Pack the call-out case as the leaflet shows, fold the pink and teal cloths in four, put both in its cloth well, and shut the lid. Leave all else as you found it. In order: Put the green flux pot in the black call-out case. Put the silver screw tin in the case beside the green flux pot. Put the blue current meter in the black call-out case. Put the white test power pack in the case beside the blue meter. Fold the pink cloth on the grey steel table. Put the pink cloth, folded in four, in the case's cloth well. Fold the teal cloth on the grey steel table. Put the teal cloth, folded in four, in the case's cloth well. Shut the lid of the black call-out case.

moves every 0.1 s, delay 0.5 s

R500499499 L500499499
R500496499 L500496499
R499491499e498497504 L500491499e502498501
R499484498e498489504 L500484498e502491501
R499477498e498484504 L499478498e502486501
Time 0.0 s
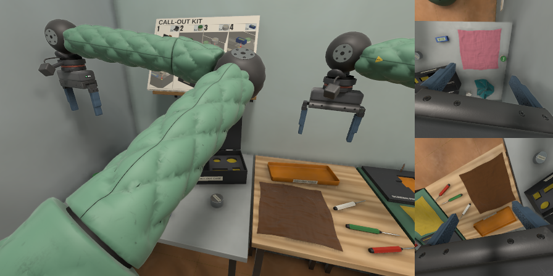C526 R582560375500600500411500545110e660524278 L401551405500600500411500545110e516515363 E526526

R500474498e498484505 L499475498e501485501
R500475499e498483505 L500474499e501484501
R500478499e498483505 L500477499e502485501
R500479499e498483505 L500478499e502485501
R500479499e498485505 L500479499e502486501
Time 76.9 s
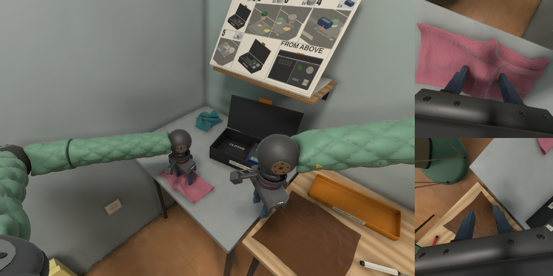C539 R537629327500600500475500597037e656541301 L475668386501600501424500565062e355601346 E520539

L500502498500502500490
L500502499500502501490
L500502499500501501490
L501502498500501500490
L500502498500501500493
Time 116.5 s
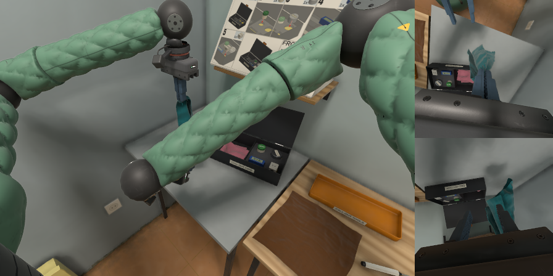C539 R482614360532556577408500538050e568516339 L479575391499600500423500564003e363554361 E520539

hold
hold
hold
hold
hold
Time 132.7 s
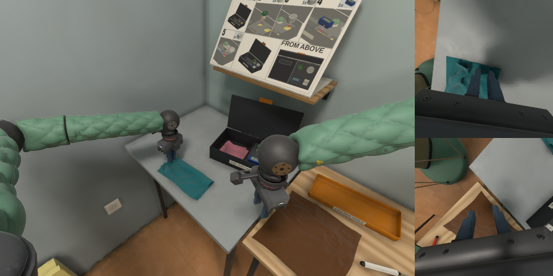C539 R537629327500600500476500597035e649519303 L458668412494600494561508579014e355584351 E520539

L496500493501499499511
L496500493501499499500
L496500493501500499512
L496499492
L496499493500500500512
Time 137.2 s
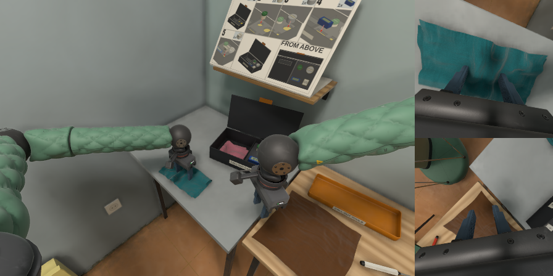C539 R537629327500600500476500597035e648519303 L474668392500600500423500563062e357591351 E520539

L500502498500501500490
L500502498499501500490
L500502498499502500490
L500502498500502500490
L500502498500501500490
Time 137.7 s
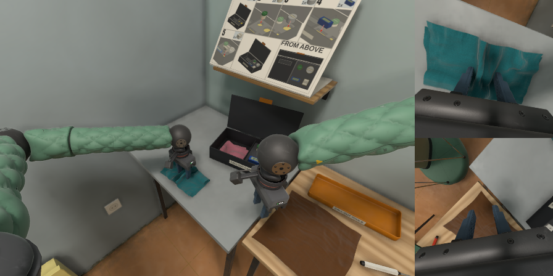C539 R537629327500600500476500597035e648519303 L474668392500600500425500566033e357591351 E520539

L500502498500500500493
L500502498500500500493
hold
hold
hold
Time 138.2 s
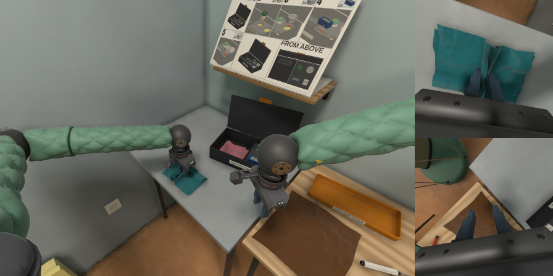C539 R537629327500600500476500597035e648519303 L474668392500600500426500567014e357591351 E520539

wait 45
L501494500
L502484502
L504468504500499500500
L504456506500498500500
L505450508500498500500
L507451512500498500500e510487512
L512457523501496500500e516488517
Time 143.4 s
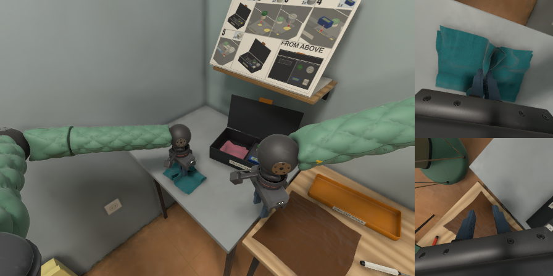C539 R537629327500600500476500597035e648519303 L474666393501600500426501567005e357590351 E520539

L517467536502493499500
L521480546503491498500
L524490552503491498500
L526495553504493498500
L525499548504496498500
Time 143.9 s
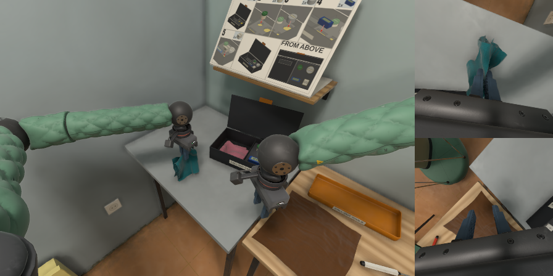C539 R537629327500600500476500597035e649519303 L478642400501600500423500564005e359583356 E520539

L526501546503498498500e538506521
L527502542503499499500e540504521
L532504526504500501500
L537507509504500503500
L539507493504499504500
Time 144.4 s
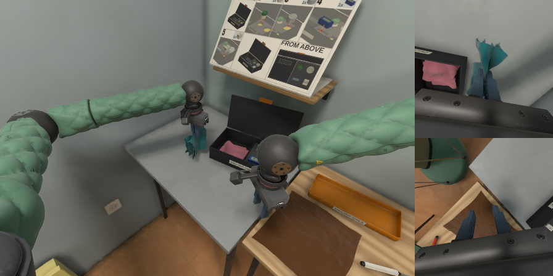C539 R537629327500600500476500597035e648519302 L490637426504600505415501553005e375585366 E520539

L538507483504499504500
L535510480503500505500
L534513481502500506500e538507511
L532516483501500507500
L530519484500500507500
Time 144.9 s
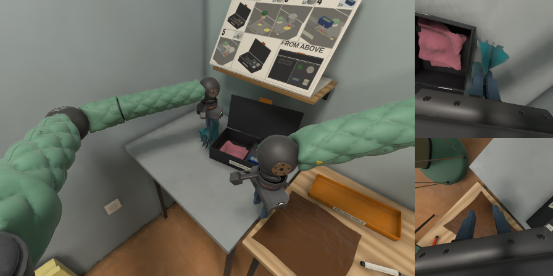C539 R537629326500600500476500597035e648519302 L508641437501599510415496552005e394587374 E520539

L527522485500499507500
L523522487500499506500
L519521489500500505500
L517520490500500505500
L514516492500500504500
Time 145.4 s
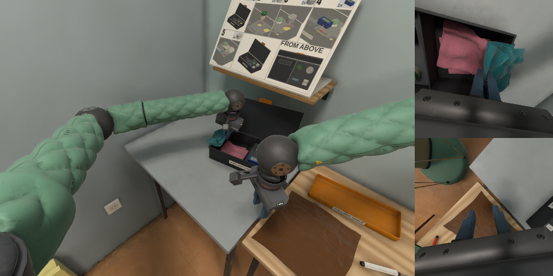C539 R537629326500600500476500597035e647519303 L524648429492599513415486551005e407590378 E520539

L510511494e520505502
L505506497500500501500
hold
L500498499
hold
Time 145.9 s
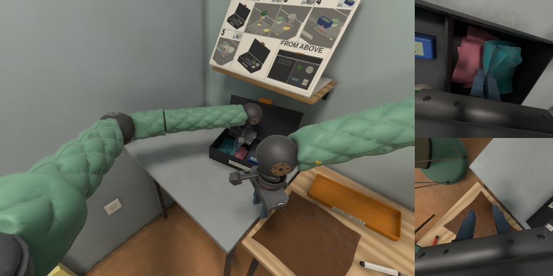C539 R537629326500600500476500597035e647519303 L535661423480597513417477551005e424597380 E520539

hold
hold
hold
hold
hold
hold
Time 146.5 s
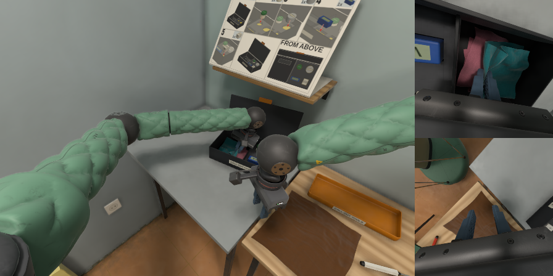C539 R537629326500600500476500597035e647519303 L536662422480597513417476551005e426596380 E520539

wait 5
L500498499500500500518
hold
hold
hold
hold
L501496498499500499500
L501491498499500498500
L504490496497500495500
L507492494495500492500
L508499494495500491500
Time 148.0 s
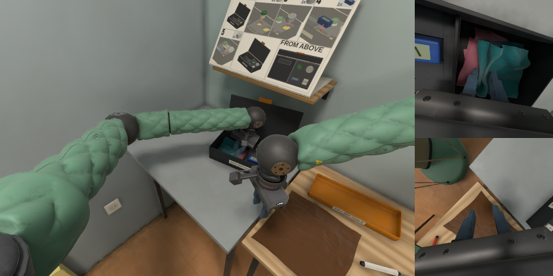C539 R537629326500600500476500597035e647519303 L536662422480597513417476551023e426596380 E520539

L507504495496500492500
L504501496497500495500
L501491497499500497500
L497478496501500497500
L493467495503500496515
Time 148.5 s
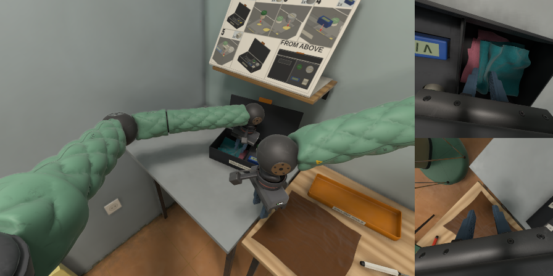C539 R537629326500600500476500597035e647519303 L538659421488599507416486552023e423598380 E520539

L489462492506500494500e478488499
L484464489510501490521
L484470489511501489500
L487480491508500492500
L494489495504500496500
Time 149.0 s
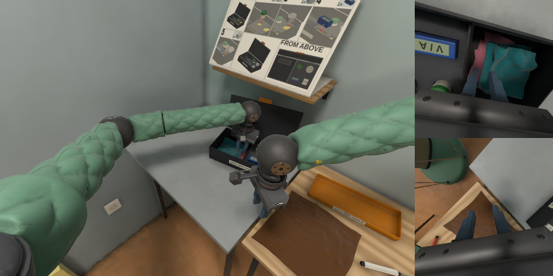C539 R537629326500600500476500597035e647519303 L539655419497600505415495552023e418597379 E520539

L499496498
L501499499
L501498499500500500500
hold
hold
